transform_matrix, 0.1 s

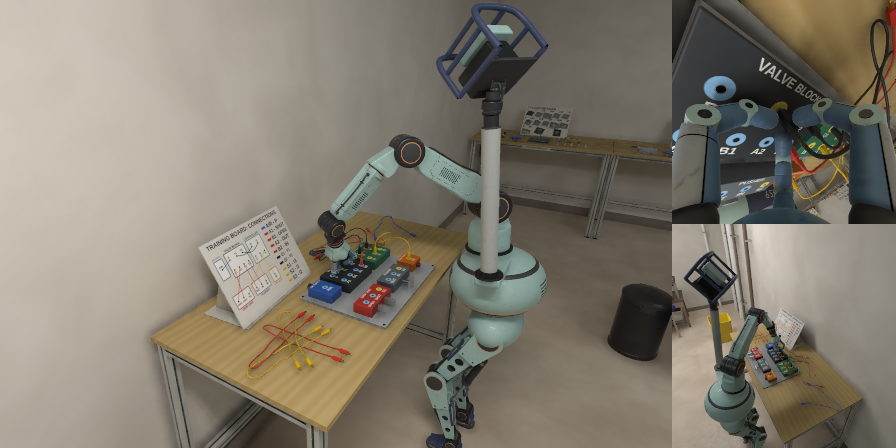R 437 267 884, 13 -46 -88, 14 -87 48, 18, tips 0 -15 130, 15 9 131, -16 9 132. Base. Camera -302 1486 1661, 49 -78 -39, -85 -53 0
matrix: 0.981 0.140 0.134 0.437 0.187 -0.868 -0.460 0.267 0.052 0.476 -0.878 0.884; gripper: 0.018; thumb: 0.000 -0.015 0.130; index: 0.015 0.009 0.131; middle: -0.016 0.009 0.132
base: 0.000 0.000 0.000

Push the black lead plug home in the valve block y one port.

matrix: 0.983 0.162 0.081 0.436 0.179 -0.939 -0.294 0.266 0.028 0.304 -0.952 0.885; gripper: 0.020; thumb: 0.000 -0.017 0.132; index: 0.016 0.009 0.132
